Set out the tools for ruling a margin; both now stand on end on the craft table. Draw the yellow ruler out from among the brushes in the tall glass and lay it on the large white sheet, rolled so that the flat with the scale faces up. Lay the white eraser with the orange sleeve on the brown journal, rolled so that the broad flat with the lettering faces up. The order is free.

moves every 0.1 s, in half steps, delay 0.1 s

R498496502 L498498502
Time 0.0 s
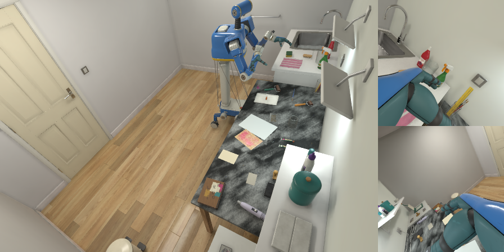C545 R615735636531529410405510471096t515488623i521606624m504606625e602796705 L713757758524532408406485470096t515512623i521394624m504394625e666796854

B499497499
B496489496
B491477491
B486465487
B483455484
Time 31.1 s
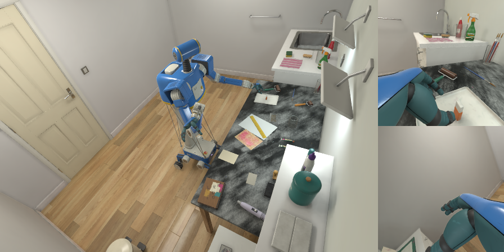C545 R465735460522529407402510480096t515488623i521606624m504606625e459796531 L640837682559573464447500415027t515482624i515424626m506457575e521791708

L522522494500500502500t500493499i500507499m500500498
L533534489500502502500t500497500i500503500m500500499
L539538487t500493499i500507499m500500498
L535540485t500501500i500499500m500500501e541502463
L529534486t500502500
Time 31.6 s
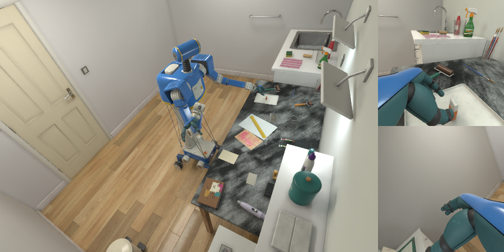C545 R465735460522529407402510480096t515488623i521606624m504606625e459796531 L647844680557573463447500415017t515476624i515430625m506457573e527792702

L521526486
L515518489
L507508493
L502502498
hold
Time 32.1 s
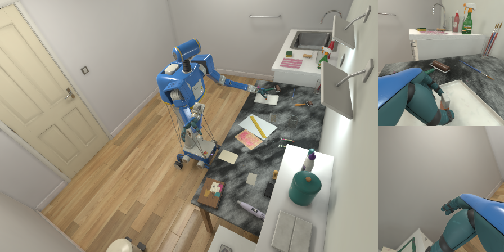C545 R465735460522529407402510480096t515488623i521606624m504606625e459796530 L652850678558573464447500415021t515479624i515428625m506457574e533792695

L498496500t500495500i500504500
hold
Li500504500
Lt500496500i500504500
Li500504500
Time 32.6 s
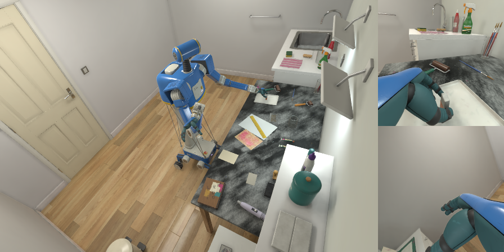C545 R465734460522529407402510480096t515488623i521606624m504606625e459796531 L652850678558573464447500415015t515474624i515432625m506457574e534792695

Lt500497500i500504500
Lt500497500i500504500
Lt500497500i500504500
Lt500501500i500502500
Lt500497499i500504499
Lt500492498i501508498m500500497
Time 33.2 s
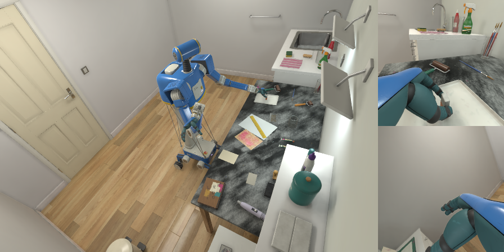C545 R465735460522529407402510480096t515488623i521606624m504606625e459796531 L652850678558573464447500415010t515472624i516436626m506457574e534792695

Lt501488497i502511497
Lm500500497
Lt501488497i501511497m500500497
Lm500500497
Lm500500497
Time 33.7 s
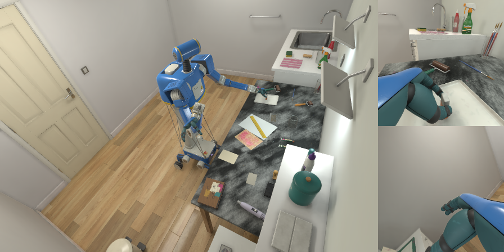C545 R465735460522529407402510480096t515488623i521606624m504606625e459796531 L652850678558573464447500415008t515470624i516438625m506457570e534792695

Lm500500497
hold
L498486500i502511496m500500497
L498468500
L498442500m500500497
L498418500
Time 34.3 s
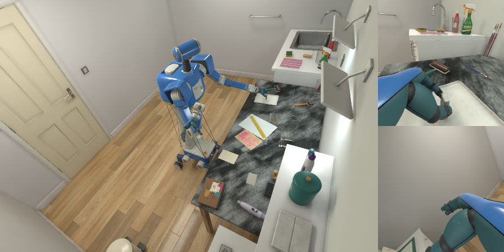C545 R465735460522529407402510480096t515488623i521606624m504606625e459796531 L652848678558573463447500415008t515470624i516438625m506456565e533792696

L496404498e499478540
L496394494500502498500m500499499e503474540
L486410473498504496500e496484528
L469440442496508494500
L457472417491510493500
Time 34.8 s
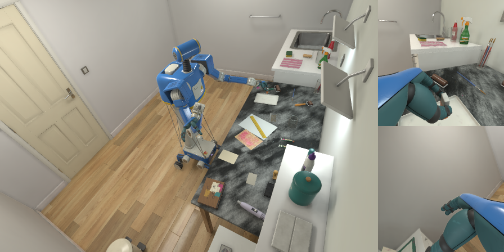C545 R465734460522529407402510481096t515488623i521606624m504606625e459796531 L651826676558572463446500416008t515470624i516438625m506456563e532787705

L450490406491512491500
L452498402491512489500e470530474
L450502402491512489500e470530472
L450502402489512489500e471530470
L450502404489512489500e469530464
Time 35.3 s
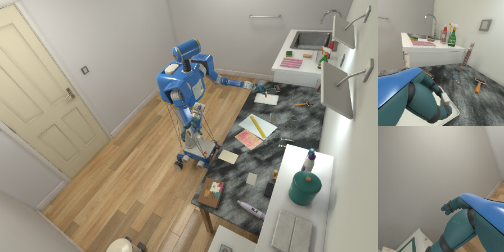C545 R465734460522529407402510481096t515488623i521606624m504606625e459796531 L640823653559565452438499421008t515470624i516438625m506456563e525794700

L452500404491512489500e471528462
L452500404491512489500e471526460
L450502404491512491500
L450502404489514491500
L452500404489514489500e472522454
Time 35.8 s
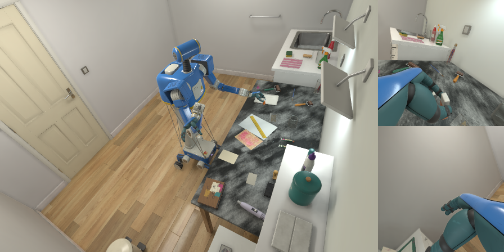C545 R465735460522529407402510481096t515488623i521606624m504606625e459796531 L628824628560555442431499428008t515470624i516438625m506456563e517801691

L452502406491512489500e474518454
L457500413491510491500e478516456
L462500427491510493500e481512461
L474500452494506495500e486508473
L486500477
